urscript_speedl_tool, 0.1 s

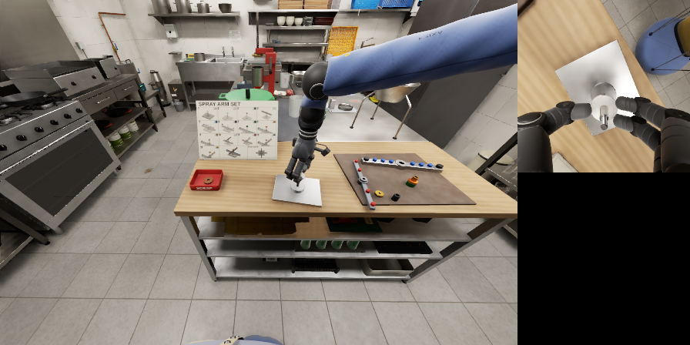R 165 468 528, 0 100 -1, -64 -1 -77, 33, tips 0 -30 159, 15 26 160, -15 26 160. Base. Camera 1410, 0 65 76, 100 0 0

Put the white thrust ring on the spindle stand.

speedl(in_tool([0.001, 0.000, 0.126, 0.00, 0.00, 0.00]), a=5)
rq_move(225)
set_thumb([0.000, 0.000, 0.000])
set_index([0.000, 0.000, 0.000])
set_middle([0.000, 0.000, 0.000])
set_base([0.000, 0.000, 0.00])
